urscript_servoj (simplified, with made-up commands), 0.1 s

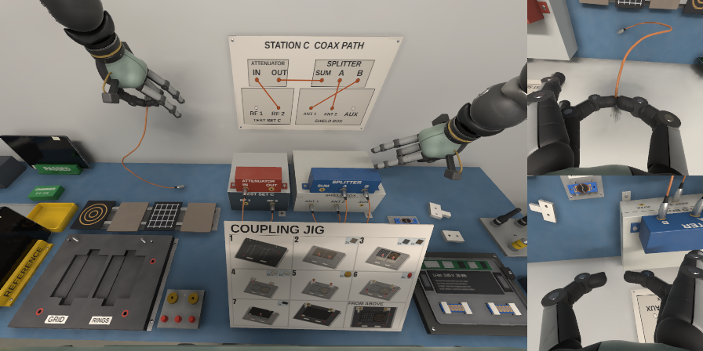R joints 133 70 -127 112 -72 0 41, 548 -408 238, 38 0 -93, 2 100 0, 22, tips 0 -20 129, 23 99 133, 0 19 131, -23 103 129. L joints 136 41 -123 93 -74 19 46, 626 296 359, 32 0 -95, 3 100 1, 0, tips 0 11 130, 23 -78 145, 0 -5 131, -23 -78 145. Torso joints 725. Base. Head 0 49. Camera 133 -1 648, 66 0 -75, 0 -100 0
right: servoj([2.3282, 1.2229, -2.2127, 1.9632, -1.2567, 0.0007, 0.7211])
right: rq_move(210)
right: set_thumb([0.000, -0.020, 0.129])
right: set_index([0.023, 0.099, 0.133])
right: set_middle([0.000, 0.019, 0.131])
right: set_ring([-0.023, 0.103, 0.129])
left: servoj([2.3785, 0.7174, -2.1524, 1.6185, -1.2992, 0.3379, 0.8111])
left: rq_move(255)
left: set_thumb([0.000, 0.011, 0.130])
left: set_index([0.023, -0.078, 0.145])
left: set_middle([0.000, -0.005, 0.131])
left: set_ring([-0.023, -0.078, 0.145])
set_torso([0.725])
set_base([0.000, 0.000, 0.0000])
set_head([0.0007, 0.8501])

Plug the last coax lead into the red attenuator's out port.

right: servoj([2.3263, 1.2238, -2.2139, 1.9642, -1.2544, -0.0015, 0.7210])
right: rq_move(211)
right: set_thumb([0.000, -0.021, 0.129])
right: set_index([0.023, 0.102, 0.129])
right: set_middle([0.000, 0.020, 0.131])
left: servoj([2.3399, 0.6812, -2.1074, 1.7487, -1.2819, 0.3177, 0.9805])
left: set_thumb([0.000, -0.001, 0.121])
left: set_index([0.023, -0.077, 0.145])
left: set_middle([0.000, 0.014, 0.117])
left: set_ring([-0.023, -0.077, 0.145])
set_base([0.000, 0.000, 0.0001])
